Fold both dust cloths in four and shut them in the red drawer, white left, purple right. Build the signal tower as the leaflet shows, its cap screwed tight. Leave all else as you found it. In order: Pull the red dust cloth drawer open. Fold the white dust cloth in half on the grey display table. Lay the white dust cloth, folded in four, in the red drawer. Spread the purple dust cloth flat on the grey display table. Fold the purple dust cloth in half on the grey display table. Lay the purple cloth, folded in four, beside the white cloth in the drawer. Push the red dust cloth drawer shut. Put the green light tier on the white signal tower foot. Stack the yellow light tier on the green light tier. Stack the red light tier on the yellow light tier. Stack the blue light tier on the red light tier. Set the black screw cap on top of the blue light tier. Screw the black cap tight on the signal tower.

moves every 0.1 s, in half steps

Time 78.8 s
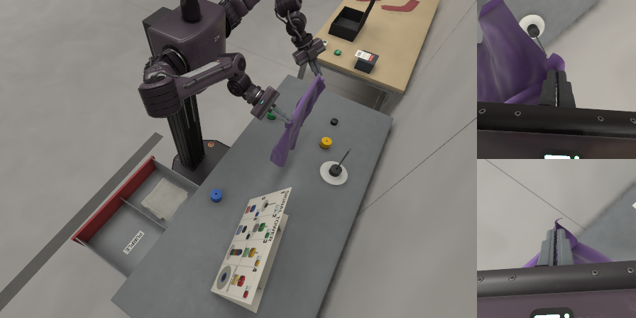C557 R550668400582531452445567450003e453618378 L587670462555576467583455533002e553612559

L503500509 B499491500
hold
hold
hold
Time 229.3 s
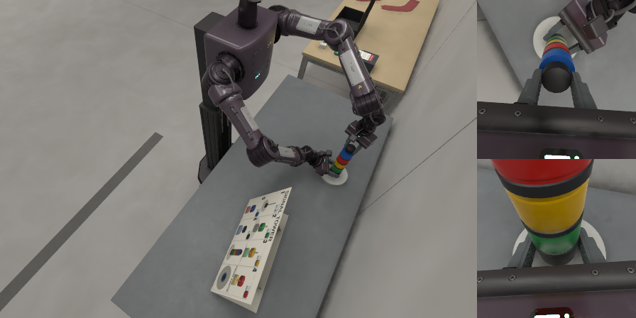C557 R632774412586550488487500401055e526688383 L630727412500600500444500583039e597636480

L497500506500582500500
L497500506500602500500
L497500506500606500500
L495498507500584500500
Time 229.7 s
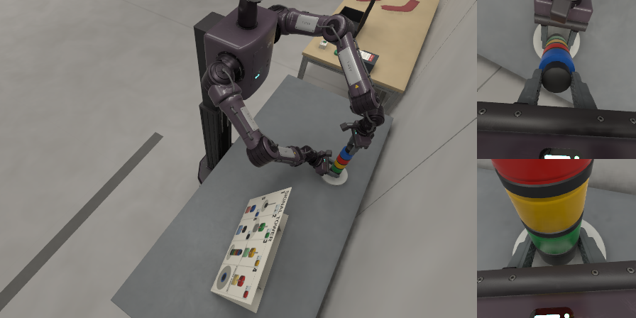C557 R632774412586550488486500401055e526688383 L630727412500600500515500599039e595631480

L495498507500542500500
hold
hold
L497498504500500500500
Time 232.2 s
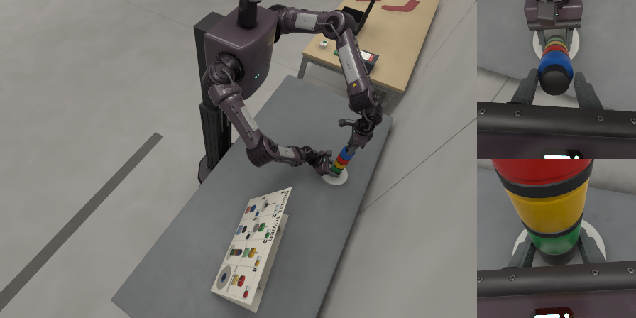C557 R632774412586550488486500401055e526688383 L629727413501600499527500596050e594628481

hold
hold
L498498502
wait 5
L502498502
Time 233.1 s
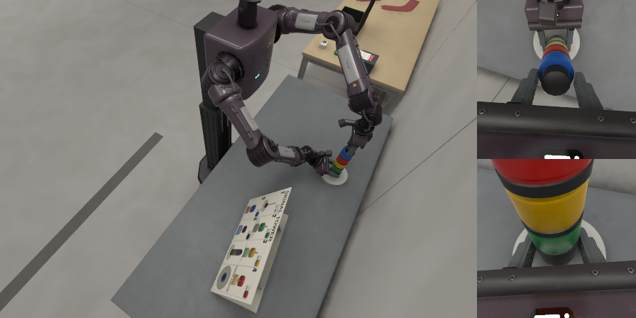C557 R632774412586550488486500401055e526688383 L629727413501600499527500596050e594628480

hold
hold
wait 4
L501498504498498500500
hold
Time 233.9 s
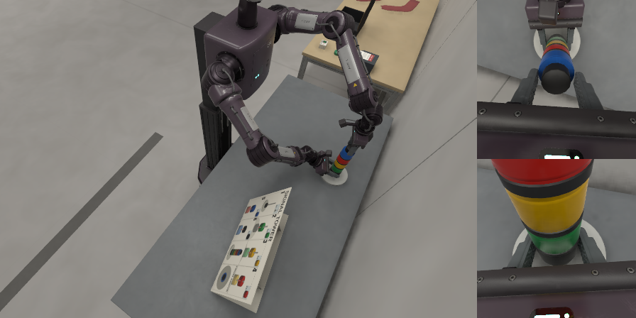C557 R632774412586550488486500401055e526688383 L629727413501600499526501597050e594628481

L499498504498502500500
L497500504500502500500
hold
hold
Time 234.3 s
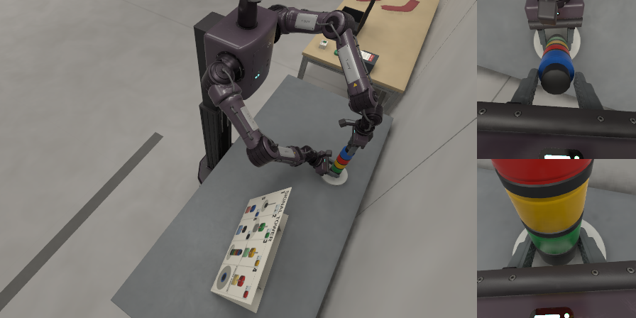C557 R632774412586550488486500401055e526688383 L629727413501600499527501596050e594628481

hold
L499498504
hold
L500498502
L500498502498500500500
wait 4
L497498504500502500500
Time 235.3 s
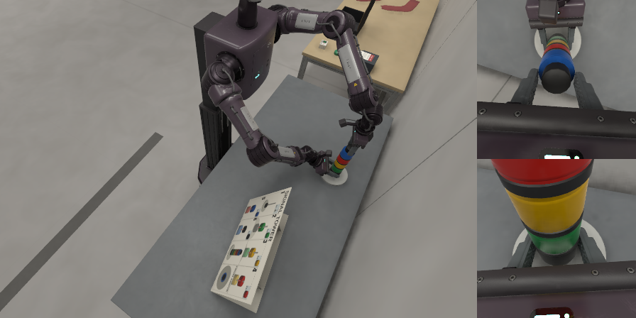C557 R632774412586550488486500401055e526688383 L629727412501600498527502596050e594628481

hold
L497498504498502500500
hold
hold
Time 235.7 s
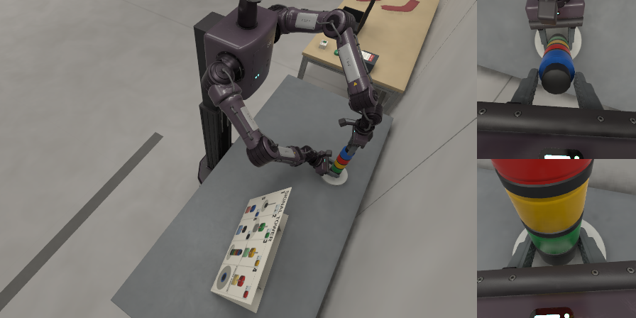C557 R632774412586550488486500401055e526688383 L629727412501600497528502596050e594627481

hold
L499498504500454500500
L499498504500414502500
L499500504502440502500
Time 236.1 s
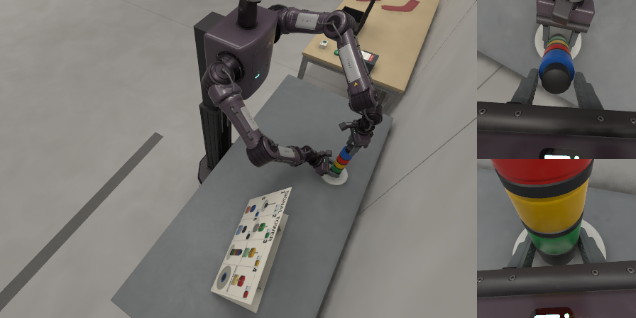C557 R632774412586550488486500401055e526688383 L629726412501600498496502600050e596629482

L501500504506472503500
L499500504504454503500
L498498502500420500500
L499498504500402500500e507540493
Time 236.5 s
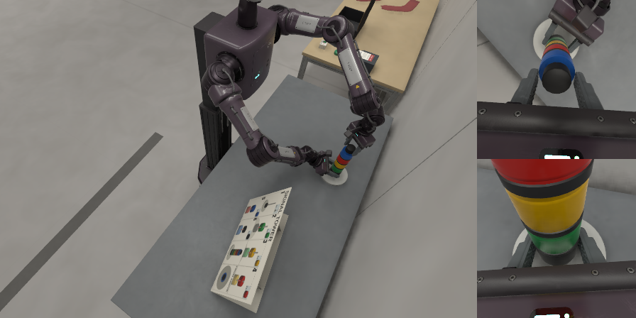C557 R632774412586550488486500401055e526688383 L629727412500600500456500590050e596633480

L499498506500400500500
L499500506500400500500
L497500506500400500500
L497500506500400500500
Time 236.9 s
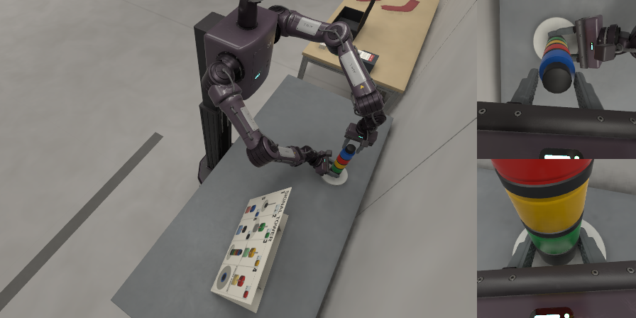C557 R632774412586550488486500401055e526688383 L629727412500600500405500533050e598639480

L499498506500400498500
L497498506500400500500e492514489
L497498504500400500500
L497500504500400500500e491506491
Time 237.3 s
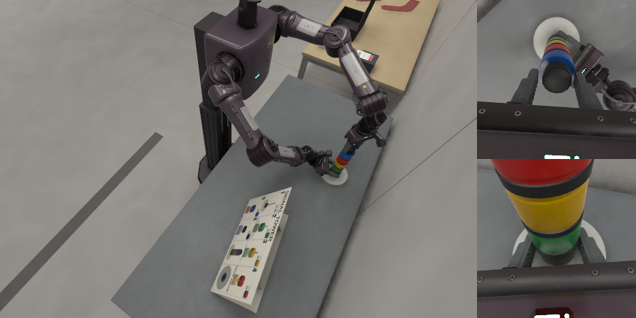C557 R632774412586550488486500401055e526688383 L629726412500600500410500457050e598642479

L497500506500400500500
L499496506500400498500e493502493
L497500506500398500500e493502493
L497498506500398500500e497504495
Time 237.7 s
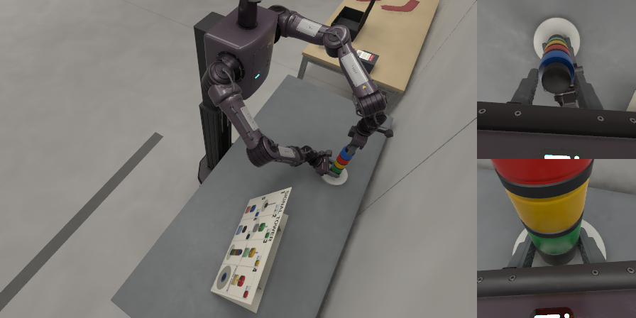C557 R632774412586550488486500401055e526688383 L630726412500600500466500406050e597642479

L497500506500398500500e495508493
L499500506500400500500e495508493
L497500506500400500500e497506495
L497498506500398500500e497506495
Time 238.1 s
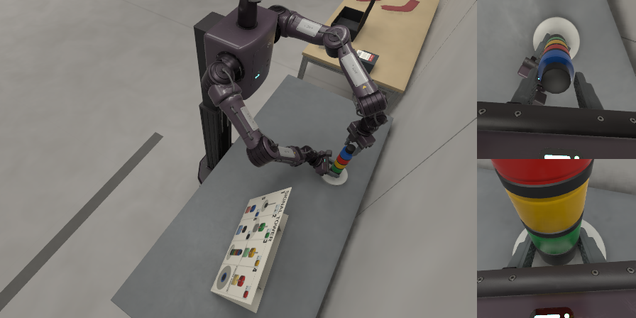C557 R632774412586550488486500401055e526688383 L629727412500600500542500409050e598642479

L497498506500398500500e493502493
L497500506500400500500
L497498506500400500500e495510493
L497500506500400500500e493502493
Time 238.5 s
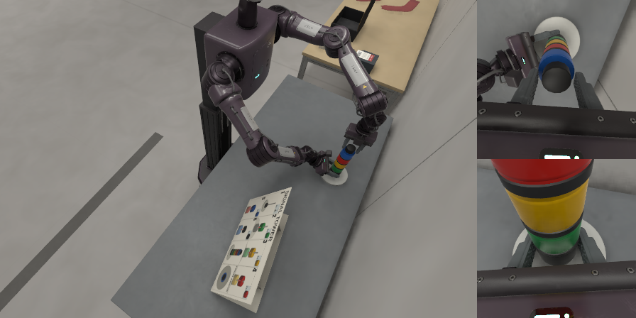C557 R632774412586550488486500401055e526688383 L629727412500600500594500465050e598642479

L499498506500400500500
L497498506500398500500e495508493
L499500506500398500500e493502493
L497498506500400500500e493502493
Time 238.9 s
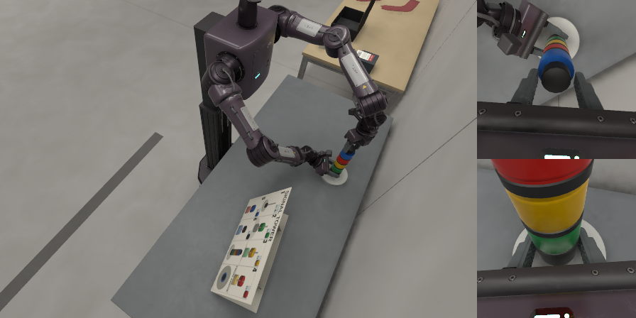C557 R632774412586550488486500401055e526688383 L630727412500600500591500541050e597642479

L497498506500406500500
L497500506500442500500
L497500506
L497498506500498500500
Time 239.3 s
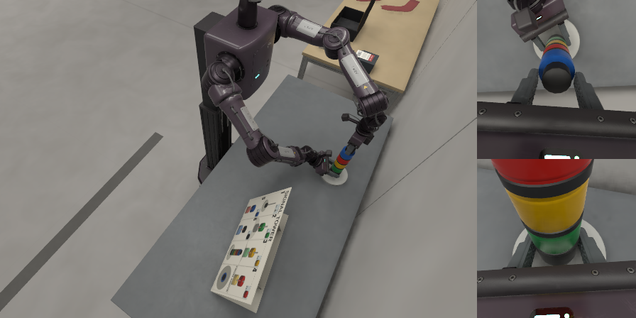C557 R632774412586550488486500401055e526688383 L629727412500600500564500577050e597643479

L497498506500500500460
L497500506500500500460
L497500506498500500460
hold
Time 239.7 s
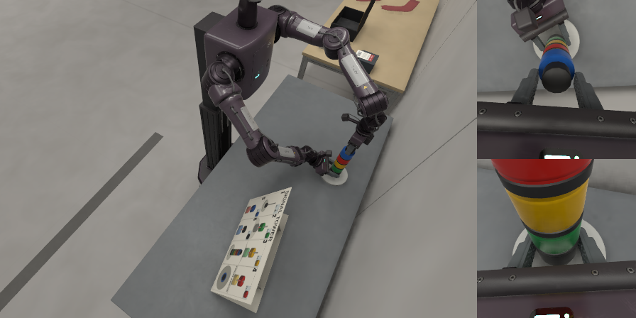C557 R632774412586550488486500401055e526688383 L629727412500600500564500577043e598643479

L499498506500500500460
L497498506500500500490
L497498506500508500490
L497498506500546500490e493490495
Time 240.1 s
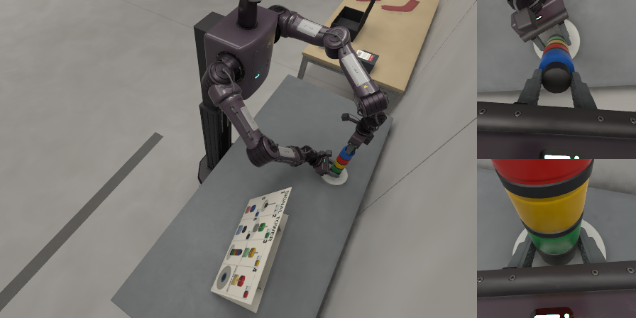C557 R632774412586550488486500401055e526688383 L629727412500600500566500575039e598643479

L497498506500586500500
L497498506500602500500
L497498506500606500500
L497498506500606500500
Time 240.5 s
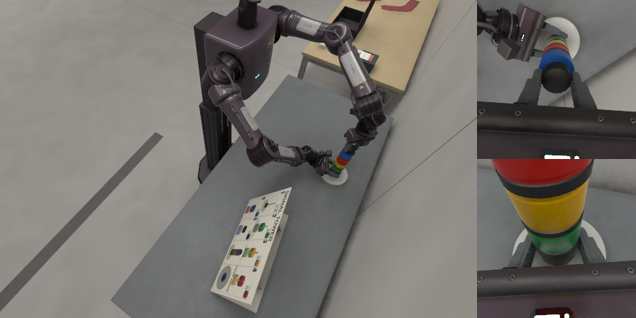C557 R632774412586550488486500401055e526688383 L629727412500600500599500512039e597638479

L497498506500604500500e495500495
L497498506500604500500e495508493
L499498506500606500500e495506493
L499498506500606500500e495506493
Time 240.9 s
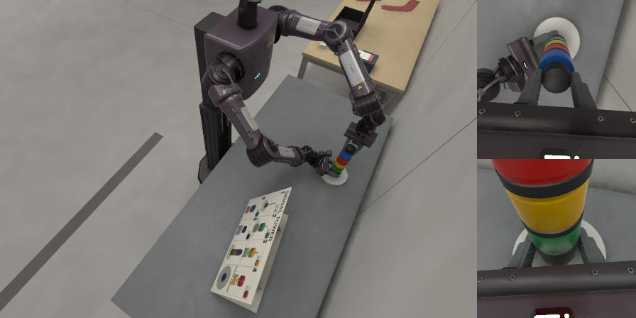C557 R632774412586550488486500401055e526688383 L629727412500600500577500436039e597637480

L499498506500604500500e495506493
L499498506500604500500e495506493
L499498506500606500500e497510493
L499498504500606500500e495512491
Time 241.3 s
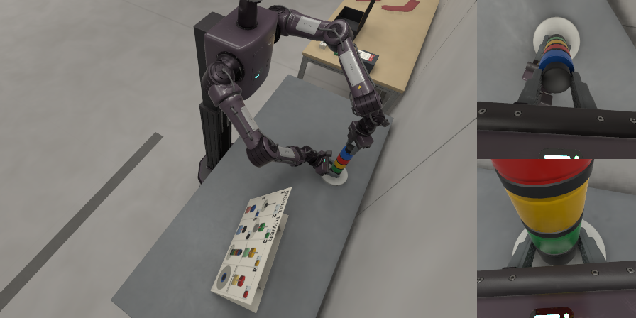C557 R632774412586550488486500401055e526688383 L629727412500600500507500400039e597637480

L499496504500606500500e493508491
L499496504500606500500e495508493
L499496504500604500500e495508493
L499496504500604500500e493506491
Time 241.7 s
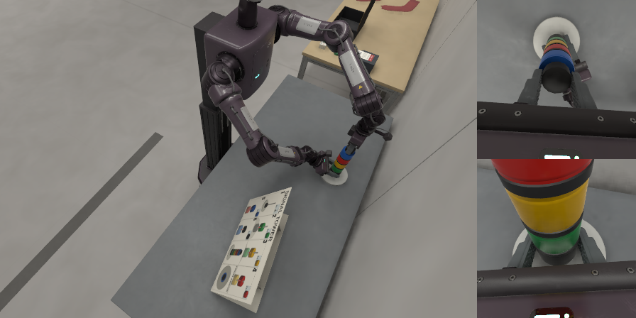C557 R632774412586550488486500401055e526688383 L629727412500600500432500426039e597637480

L499496504500606500500e493506491
L499496504500606500500e495508493
L497496504500606500500e493510491
L497496504500606500500
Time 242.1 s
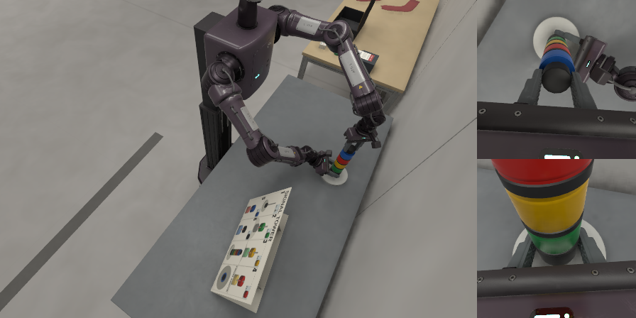C557 R632774412586550488486500401055e526688383 L629727412500600500400500499039e597638480

L497496504500606500500e493502493
L497496504500606500500e497512493
L497496504500606500500
L497496504500606500500
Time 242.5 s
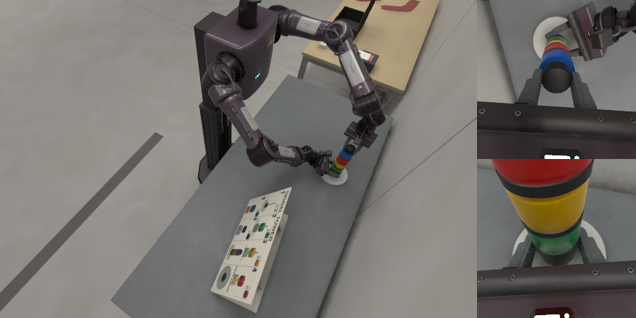C557 R632774412586550488486500401055e526688383 L629727412500600500431500572039e597636480

L497496504500606500500
L497496504500604500500
L497496504500598500500
L497496504500560500500
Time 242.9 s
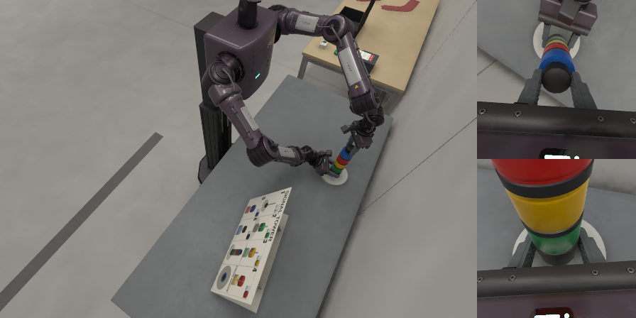C557 R632774412586550488486500401055e526688383 L629727412500600500503500600039e594630480

L497496506500520500500
hold
hold
L497496504500498500511
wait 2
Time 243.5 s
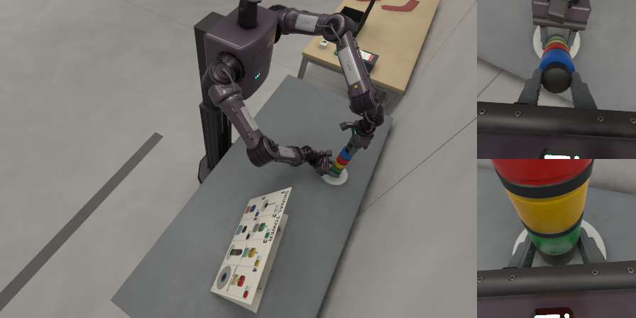C557 R632774412586550488486500401055e526688383 L629727412500600500512500599039e594630480

hold
hold
hold
L499500506500476500500
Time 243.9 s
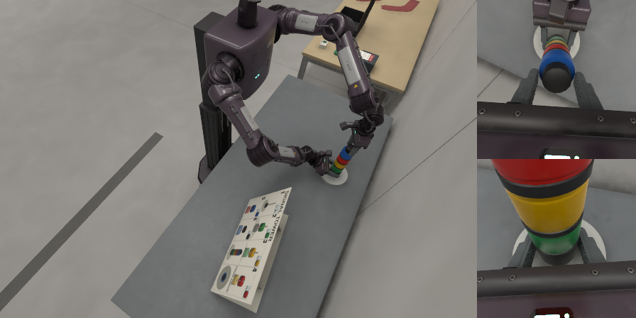C557 R632774412586550488486500401055e526688383 L629726412500600500511500599050e594630480

L499500506500432500500
L499498504500402500500
L499498504500394500500
L497500504500394500500e507548491
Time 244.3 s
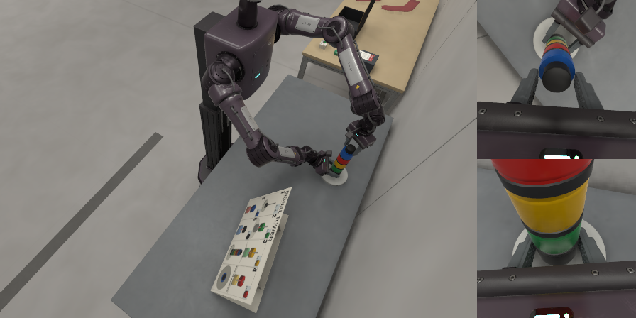C557 R632774412586550488486500401055e526688383 L629726412500600500448500586050e596634480

L497500504500394500500
L497500508500394500500
L499498506500394500500
L499498506500392500500e494522489
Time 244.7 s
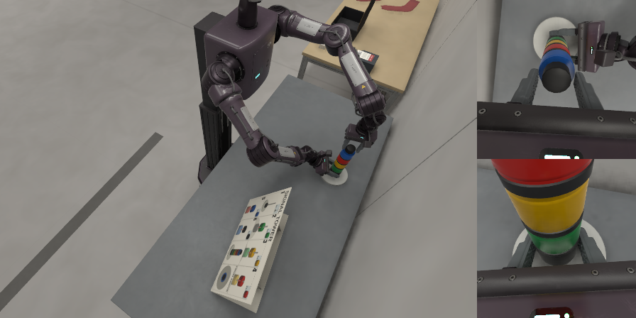C557 R632774412586550488486500401055e526688383 L630727412500600500402500520050e598641479

L497500506500394500500e495510493
L497500506500394500500e497506495
L497498506500394500500e493504493
L497498506500394500500e493504493
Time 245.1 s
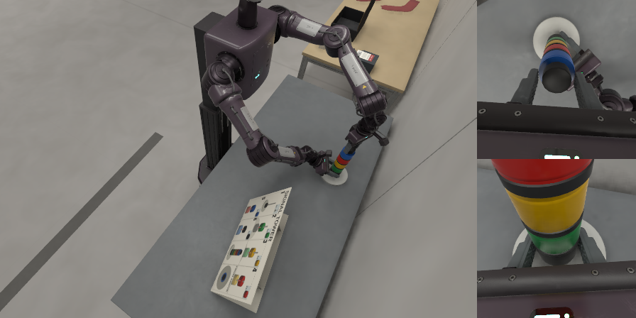C557 R632774412586550488486500401055e526688383 L629727412500600500419500442050e598642479

L497498504500392498500
L497498504500392498500e493510491
L497500506500394500500e497502495
L499498506500394500500e497504495
